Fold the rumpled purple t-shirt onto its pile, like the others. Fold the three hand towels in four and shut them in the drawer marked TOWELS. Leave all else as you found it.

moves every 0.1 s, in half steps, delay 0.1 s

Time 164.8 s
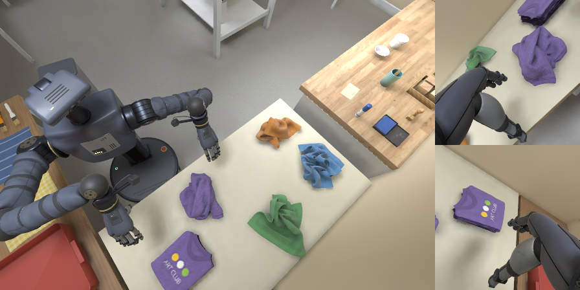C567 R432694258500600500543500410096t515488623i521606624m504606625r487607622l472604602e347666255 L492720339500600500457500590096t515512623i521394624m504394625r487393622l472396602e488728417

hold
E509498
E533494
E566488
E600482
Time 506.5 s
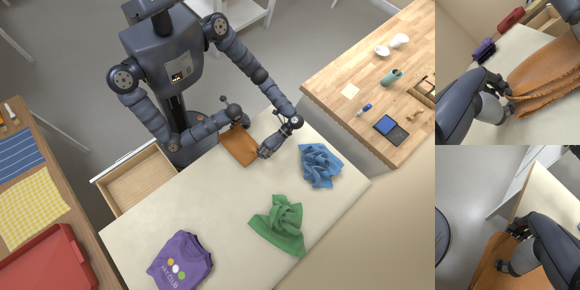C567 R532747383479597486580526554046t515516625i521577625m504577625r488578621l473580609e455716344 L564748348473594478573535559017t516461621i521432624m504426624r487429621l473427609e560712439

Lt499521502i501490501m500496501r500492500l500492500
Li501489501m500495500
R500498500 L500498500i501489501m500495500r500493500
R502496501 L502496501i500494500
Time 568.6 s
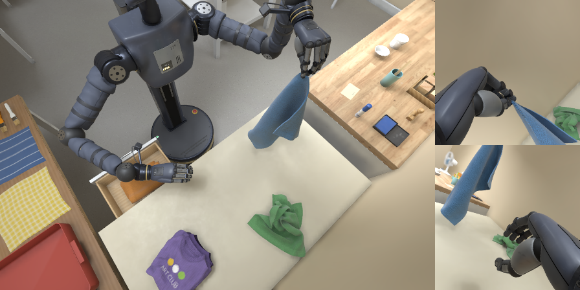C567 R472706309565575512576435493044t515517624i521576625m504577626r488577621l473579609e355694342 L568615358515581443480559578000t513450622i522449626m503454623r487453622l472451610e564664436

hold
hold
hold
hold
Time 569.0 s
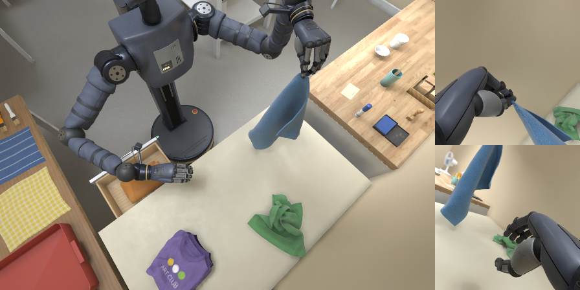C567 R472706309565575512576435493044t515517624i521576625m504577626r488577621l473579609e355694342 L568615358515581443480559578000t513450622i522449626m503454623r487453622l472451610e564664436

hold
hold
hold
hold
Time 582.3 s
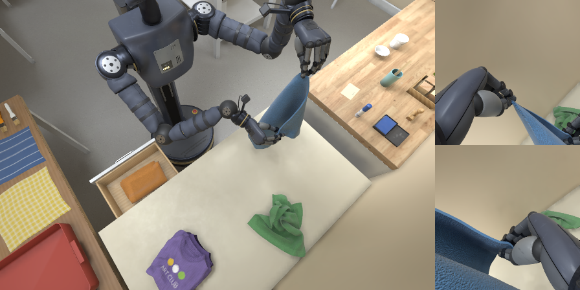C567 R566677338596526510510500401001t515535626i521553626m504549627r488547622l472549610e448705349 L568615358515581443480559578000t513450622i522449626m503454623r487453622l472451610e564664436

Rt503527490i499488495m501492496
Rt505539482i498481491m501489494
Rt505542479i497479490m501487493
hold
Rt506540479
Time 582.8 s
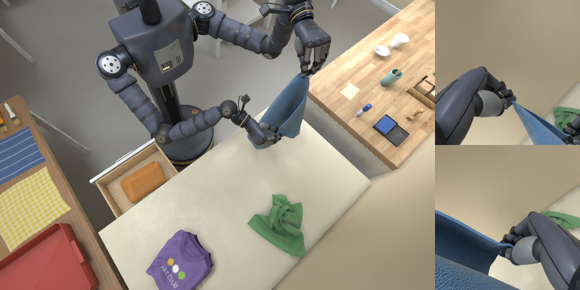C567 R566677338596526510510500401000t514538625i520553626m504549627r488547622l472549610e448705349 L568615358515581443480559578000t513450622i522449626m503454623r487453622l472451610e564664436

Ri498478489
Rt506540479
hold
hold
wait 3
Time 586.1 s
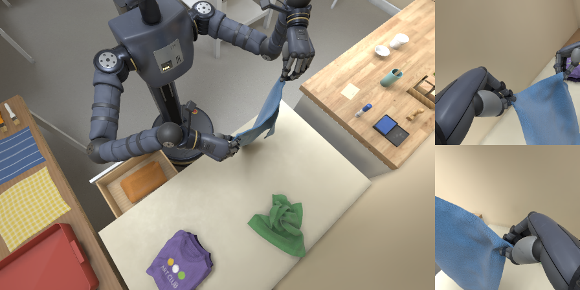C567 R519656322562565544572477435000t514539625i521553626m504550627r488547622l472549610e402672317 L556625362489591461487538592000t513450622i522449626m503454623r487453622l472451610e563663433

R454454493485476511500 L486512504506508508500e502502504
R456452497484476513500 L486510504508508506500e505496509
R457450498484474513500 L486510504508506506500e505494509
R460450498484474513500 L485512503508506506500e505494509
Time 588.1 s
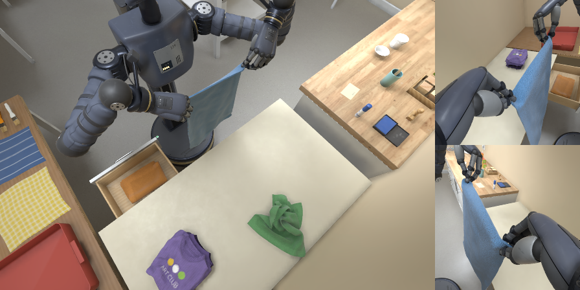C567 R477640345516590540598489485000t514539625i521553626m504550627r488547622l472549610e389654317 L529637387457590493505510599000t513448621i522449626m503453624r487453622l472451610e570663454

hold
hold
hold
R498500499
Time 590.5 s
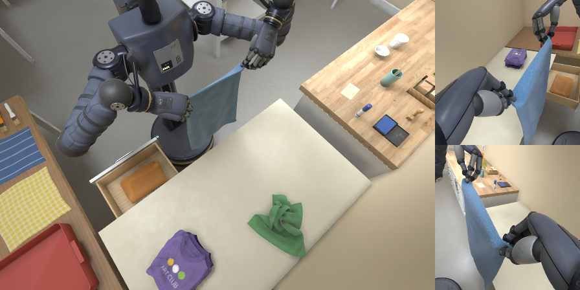C567 R477640345516590540598489485000t514539625i521553626m504550627r488547622l472549610e388654317 L529637387457590493505510599000t513448621i522449626m503454624r487453622l472451610e570664454

R500502500 L500500503
R490508510 L493508512
R482518519 L485518521500498500500
R482536519 L485536521
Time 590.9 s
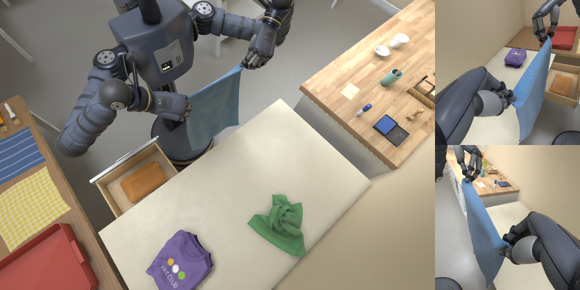C567 R476641346516590540598490485000t514539625i521553626m504550627r488547622l472549610e387654317 L528638388457590493505510599000t513448621i522449626m503453624r487453622l472451610e570664455

R490552512 L491554514
R496562505 L498564506
R500566497 L502566501
R500568497 L503566500
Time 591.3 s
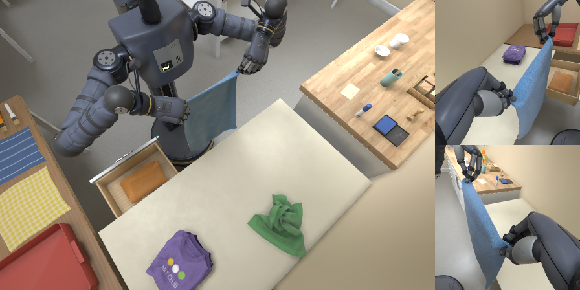C567 R474652349516590540598489485000t514539625i521553626m504550627r488547622l472549610e381660318 L526650391457590493505510599000t513448621i522449626m503454624r487453622l472451610e570672462

R498568499 L503566500
R498566499 L502568501
R503566497 L503568500
R505566494500504500500 L507566495498498499500
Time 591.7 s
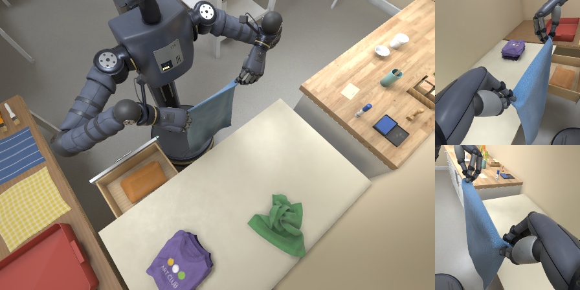C567 R474667348516590540598489485000t514539625i521553626m504550627r488547622l472549610e375666321 L526664391457590493505510599000t513447621i522449626m503453624r487453622l472451610e568681469

R509566486498506499500 L512564489497494497500
R515560479497506497500 L517560483497492497500
R520554472497506497500 L523554475497492497500
R525550466497508497500 L530550467496494499500
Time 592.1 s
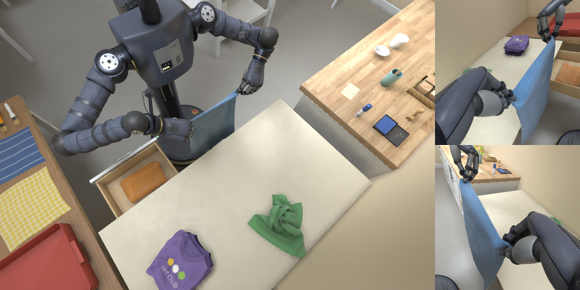C567 R477680345518590539598488482000t514539625i521553626m504550627r488547622l472549610e371671323 L529677388458590490501512599000t513447621i523448626m503453624r487453622l472451610e565688476

R529548462497508497500e503512500 L533548463496494499500
R530544460498506496500e511514499 L535544461497494497500
R532540459498506496500 L534542458497494497500
R532540459497506497500 L534540458497494497500
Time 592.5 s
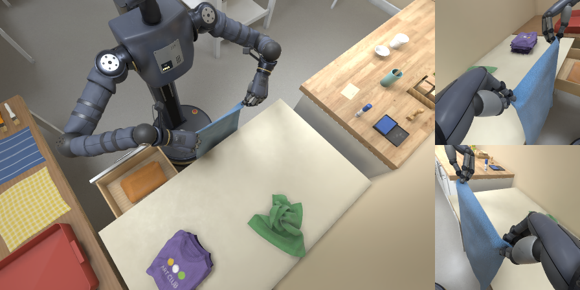C567 R484691336522591536596486477000t514539625i521553626m504550627r488547622l472549610e373675323 L537688378460590485497515599000t513447621i523448626m503453624r487453622l472451610e562694475

R533540457497506497500 L536538460497492497500
R533538457497508497500 L537538458497492497500
R532538459497508497500 L537540458497494497500
R532540459497506497500 L536540460497494497500
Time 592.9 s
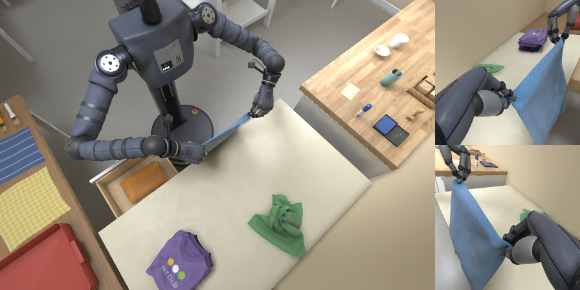C567 R490698329525591534595484473000t514539625i521553626m504550627r488547622l472549610e377679323 L543696370461590482493516598000t513447621i523448626m503454624r487453622l472451610e561697472

R532542459497506497500 L536542460497494497500
R533540460497506497500 L534540458497494497500
R533538457497504497500 L536540460495494496500
R533538457495504496500 L536538460
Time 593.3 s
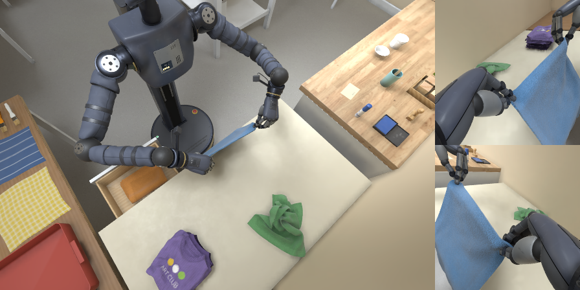C567 R497707320527591531594482470000t514539625i521553626m504550627r488547622l472549610e383683322 L550704361463590479489518598000t513447621i523448626m503454624r487453622l472451610e559700467

R533540457495504496500 L537538458498496496500
R533538457497504497500 L536538457498494496500
R534536456497506497500 L536538457497494497500
R534536456497506497500 L538536457495496496500
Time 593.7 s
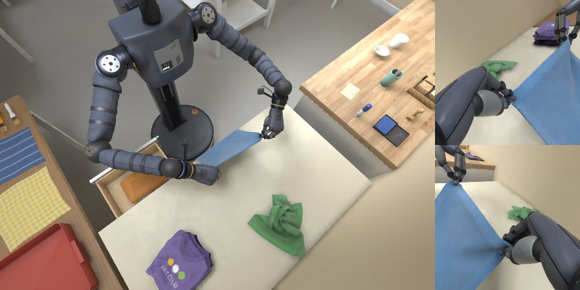C567 R504714311530591529593480468000t514539625i521553626m504550627r488547622l472549610e390687323 L558713352465591476487520597000t513447621i523448626m503454624r487453622l472451610e557702460

R534536456497504497500e538510501 L538534457495496496500
R534534456497504497500e540508502 L538532457497494497500
R535532454497506497500e544510503 L538532457498494496500
R535532454497506497500e546512504 L537532455498496496500
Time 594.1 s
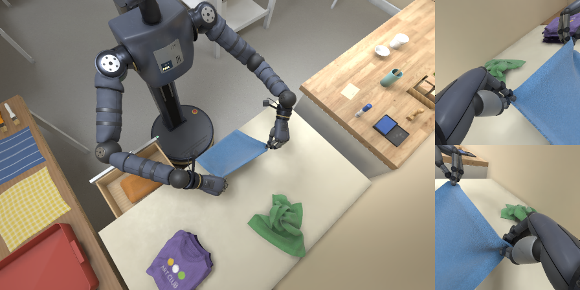C567 R512722302532591526591478466000t514539625i521553626m504550627r488547622l472549610e398690323 L566720342467591473484523596000t513447621i523448626m503454624r487453622l472451610e555703452

R535530454495504496500e547510505 L537532455497496497500
R533526457495504496500 L537526458497494497500
R529522462 L532522464497494497500
R523518469497504500500 L524516473
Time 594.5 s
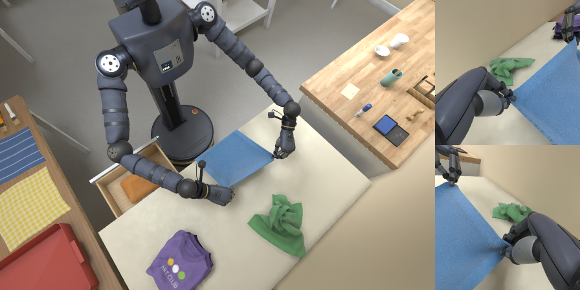C567 R520728292535591524590475464000t514539625i521553626m504550627r488547622l472549610e409692324 L574726333470591471482525595000t513447621i523448626m503454624r487453622l472451610e552701442

R517512480 L518510481498498496500
R509504489498502499500 L510506490
hold
hold
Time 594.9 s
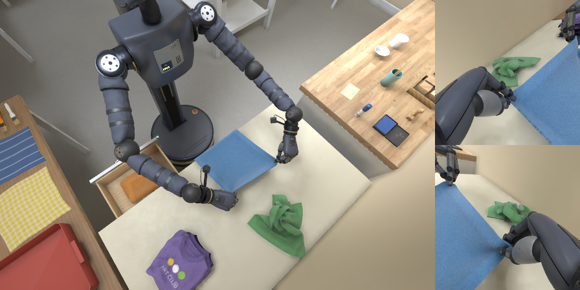C567 R523730288535591522589475462000t514539625i521553626m504550627r488547622l472549610e415692325 L577729329471591469481526595000t513446621i523448626m503454624r487453622l472451610e551699436

hold
hold
B502500500
B512500500
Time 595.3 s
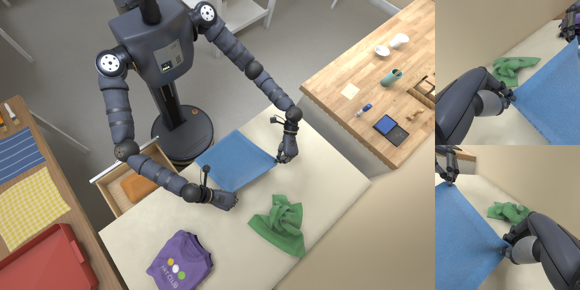C567 R523730288535591522589475462000t514539625i521553626m504550627r488547622l472549610e415692325 L577729329471591469481526595000t513446621i523448626m503454624r487453622l472451610e551699436

B527500500
B540500500
B546500500
B543500501
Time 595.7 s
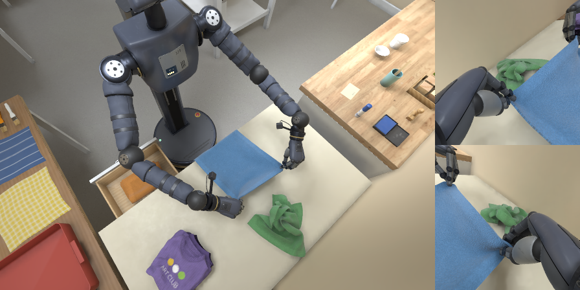C567 R531730279535591522589474462000t514539625i521553626m504550627r488547622l472549610e421692317 L585728320472591469481526595000t513446621i523448626m503454624r487453622l472451610e557699429

B533500501
B517500500
hold
hold
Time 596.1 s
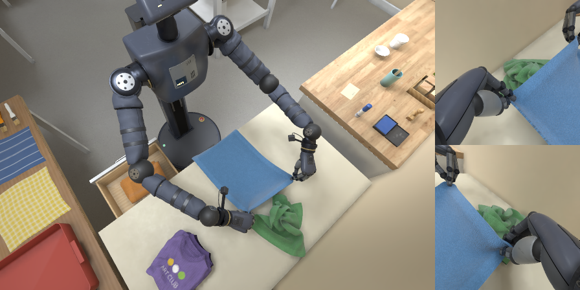C567 R540731268535591523589475462000t514539625i521553626m504550627r488547622l472549610e431692306 L594730309471591470481525595000t513446621i523448626m503454624r487453622l472451610e567699418

L491490511
hold
hold
hold
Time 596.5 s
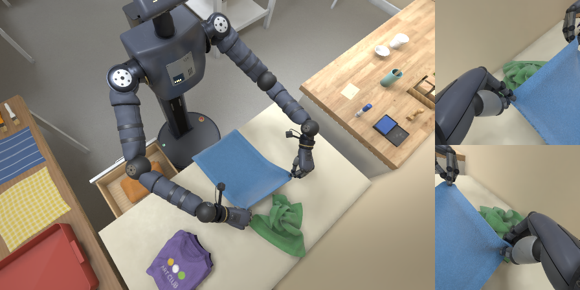C567 R537729271535591522589474462000t514539625i521553626m504550627r488547622l472549610e430692306 L592728311472591469481527595000t513446621i523448626m503454624r487453622l472451610e566699418

hold
hold
hold
hold
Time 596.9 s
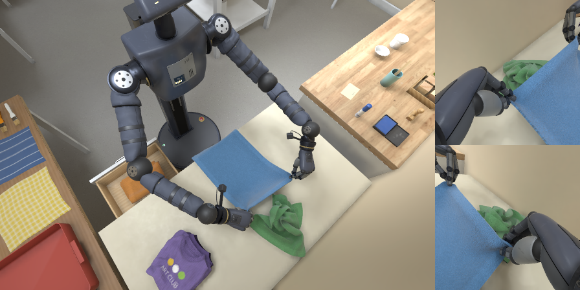C567 R538730270535591522589474462000t514539625i521553626m504550627r488547622l472549610e431692306 L592728311472591469481526595000t513446621i523448626m503454624r487453622l472451610e566699418

hold
hold
L499498502
R499498502
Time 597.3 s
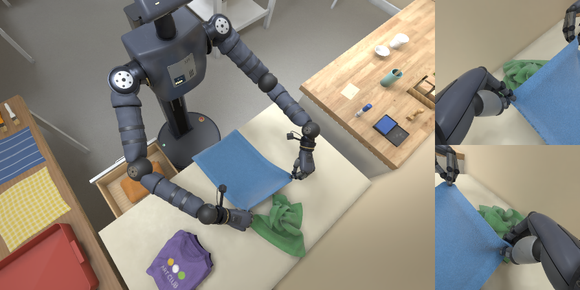C567 R538730270535591522589475462000t514539625i521553626m504550627r488547622l472549610e431692306 L592729311471591469481526595000t513446621i523448626m503454624r487453622l472451610e566699418

hold
hold
hold
hold
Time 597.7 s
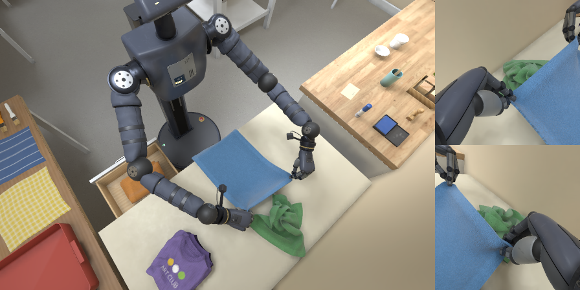C567 R538730270535591522589475462000t514539625i521553626m504550627r488547622l472549610e431692306 L592729310472591469481526595000t513446621i523448626m503454624r487453622l472451610e566699418

hold
R501500498 L501500498
R504502495 L504502495
R504504493 L506504492
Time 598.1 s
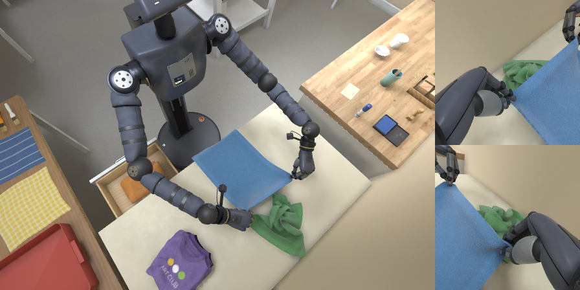C567 R538730270535591522589475462000t514539625i521553626m504550627r488547622l472549610e431692306 L592729310472591469481526595000t513446621i523448626m503454624r487453622l472451610e566699418

R504506493 L508506491
R504506493 L508506491
R505504491 L508506491
R506504492 L508504491500500500500
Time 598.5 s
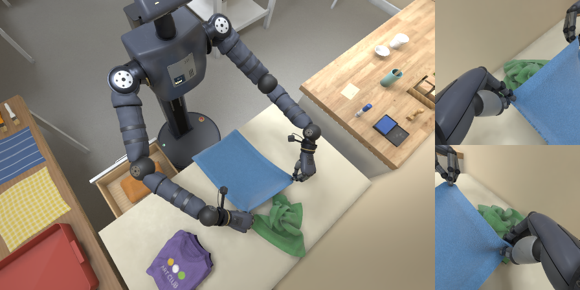C567 R540732268535591522589475462000t514539625i521553626m504550627r488547622l472549610e434692307 L594730308471591469481526595000t513446621i523448626m503454624r487453622l472451610e565697414

R506506492 L508506491
R505506491 L508506491
R505504491 L508504491
R505504494 L506504492
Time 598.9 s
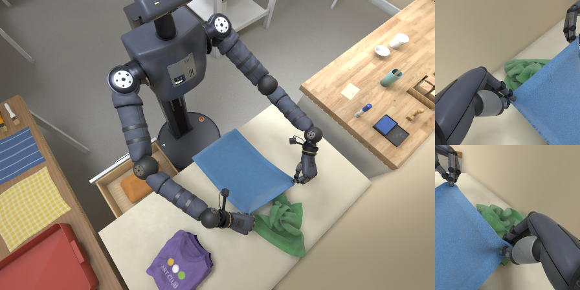C567 R541733266535591522589475462000t514539625i521553626m504550627r488547622l472549610e436692308 L596731306471591469481526595000t513446621i523448626m503454624r487453622l472451610e565696411

R505504494 L505506494502500501500
R502502494 L505502494
R501500496 L504500495500500500500
L501502498
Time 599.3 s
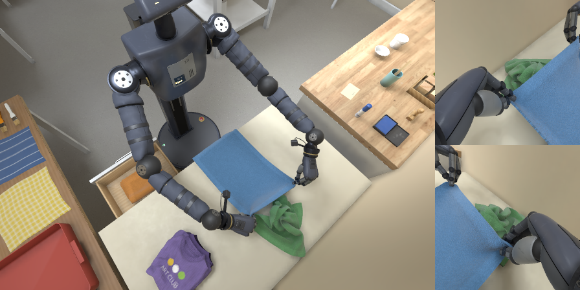C567 R542734265535591522589475462000t514539625i521553626m504550627r488547622l472549610e439692308 L597732304470591470481525595000t513446621i523448626m503454624r487453622l472451610e564693407

R500500500
hold
hold
R492488506 L496488507
R487476513500500497500 L490476515
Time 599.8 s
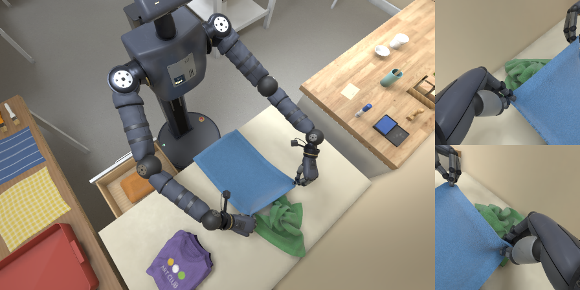C567 R542734265535591522589475462000t514539625i521553626m504550627r488547622l472549610e440692308 L597732304471591470482526595000t513446621i523448626m503454624r487453622l472451610e564693407

R482466519 L481466523498500499500
R477462525 L477462528
R474462528 L473462532
R473466530500500497500 L472466534
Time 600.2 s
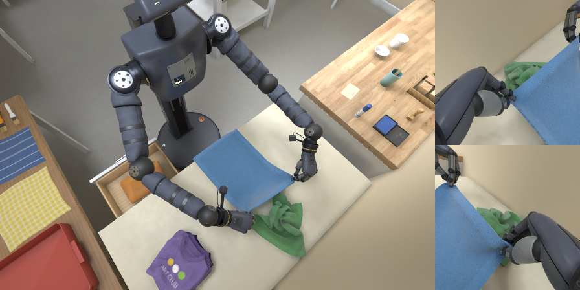C567 R539727269536591522589473462000t514539625i521553626m504550627r488547622l472549610e431692306 L593726308471591469482527595000t513446621i523448626m503454624r487453622l472451610e566697415

R472470531 L471468535497500500500
R469474534 L469472537
R468480536500498500500e450492495 L467476540
R467484537498496499500e451492496 L466480542498500499500
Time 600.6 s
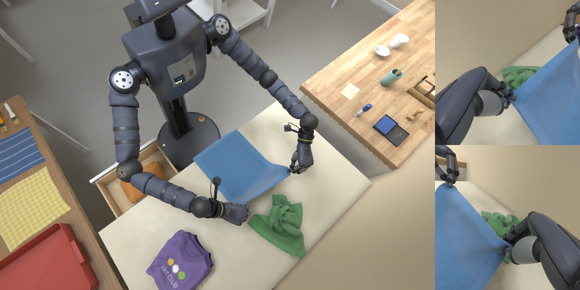C567 R533721275538590521588472462000t514539625i521553626m504550627r488547622l472549610e420691305 L587719316472590468482528594000t513446621i523448626m503454624r487453622l472451610e569701426

R467486537 L466484542498502499500
R467488537500498497500 L466486542498502499500
R467490537500498497500 L467486543498502499500e506506549
R465490539498498499500 L464488543498502499500e506504549
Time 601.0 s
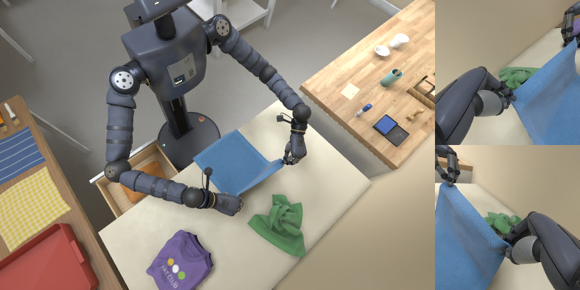C567 R526718284538590521589471464000t514539625i521553626m504550627r488547622l472549610e410690305 L579716325473590467483529594000t513446621i523448626m503454624r487453622l472451610e570705436

R465494539498498499500 L464492543498502499500
R465496539498496499500 L464494543497502500500
R465498539498496499500 L466496544498504499500
R465500539498498499500 L466500544498504499500
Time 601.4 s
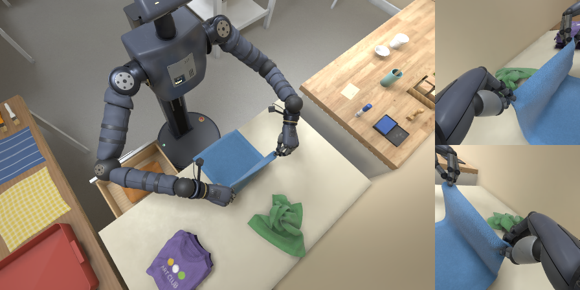C567 R517716293539590520589469466000t514539625i521553626m504550627r488547622l472549610e398689306 L571714335473590466484531594000t513446621i523448626m503454624r487453622l472451610e570706449

R467502540498498499500 L466500542498502499500
R467500540497496497500 L466500542498502499500
R465502539 L464502543498504499500
R464504540497496500500 L464502543498504499500
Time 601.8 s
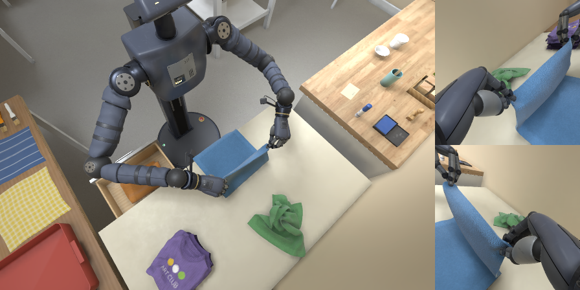C567 R510716302540589519589467468000t514539625i521553626m504550627r488547622l472549610e389688309 L563714344474590465487533594000t513446621i523448626m503454624r487453622l472451610e569707459

R465504539497496500500 L464502543498502496500
R467504540497496497500 L466504544498502496500
R467508540497496497500 L466506542497504497500t506476485
R467510537497498497500 L466510542497504497500
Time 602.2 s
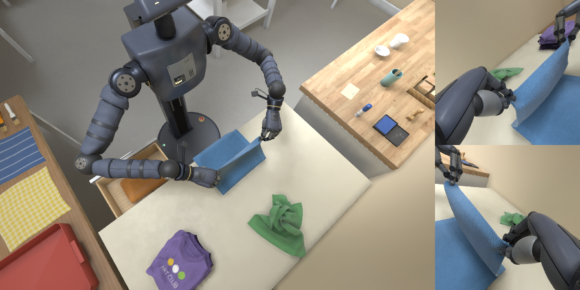C567 R504717309541590518589465471000t514539625i521553626m504550627r488547622l472549610e383687311 L556714352475590464489534593000t513446621i523448626m503454624r487453622l472451610e568707467

R468518536495498496500 L467516540497502497500
R468524536495498496500 L470522540495502496500
R469526534495498496500 L469528537495502496500
R470528533495496496500 L469530537495502496500
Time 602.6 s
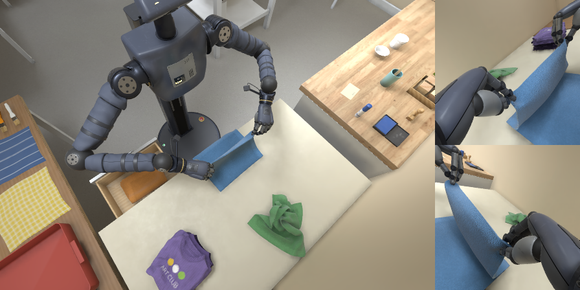C567 R496722318543589515588462474000t514539625i521554626m504550627r488547622l472549610e373685316 L548719362477589461492538592000t513446621i523448626m503454624r487453622l472451610e563706481

R472530531495498496500 L471532535495504496500
R475532531495500496500 L472534534495504496500
R475534531492504494500 L473536532492502494500
R475534531489508491500 L475538534489504491500
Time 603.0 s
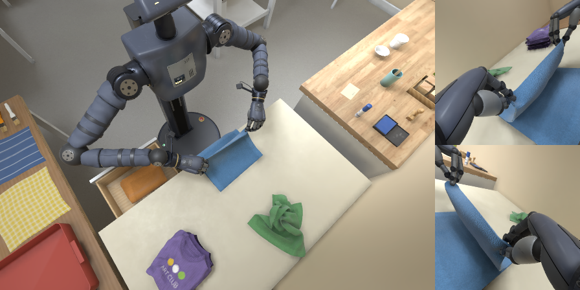C567 R491727324546588513588458476000t514539625i521554626m504550627r488547622l472549610e368686320 L543725368478588459495541591000t513446621i523448626m503454624r487453622l472451610e560705489

R475536531488510490500 L475540534488504490500
R476538529486510491500 L475540531486504491500
R477540525486510491500 L477542528486504491500
R479540522486512489500 L478546526486504491500
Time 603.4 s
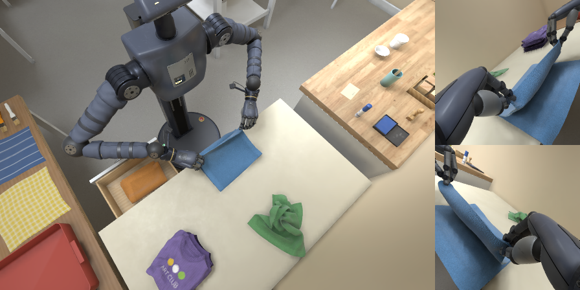C567 R486735330552585502583450474000t514539625i521554626m504550627r488547622l472549610e362696333 L537733375483586451500550587000t513446620i523448626m503454624r487453622l472451610e554703498

R481542523485516487500 L478546526485502490500
R481542523483520489500 L480544525482498490500
R482538519483520489500 L482542522482496490500
R486534514485518490500 L485538519484498492500
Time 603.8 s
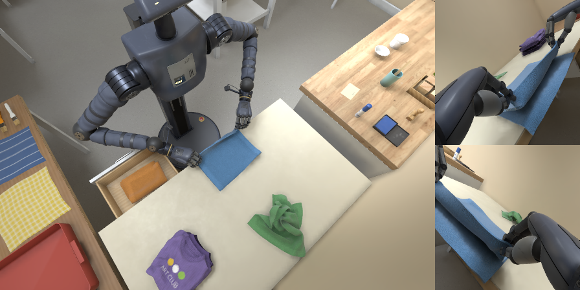C567 R482743334559580486574440471000t514540625i521554626m504550627r488547622l472549610e357710359 L533743380488580442505559580000t513445620i523447626m503454624r487453622l472451610e549701504

R491526511488514493500 L489530514488498493500
R495518506491510495500 L494522508492498494500
R497510503 L496510505497500497500
L499502502
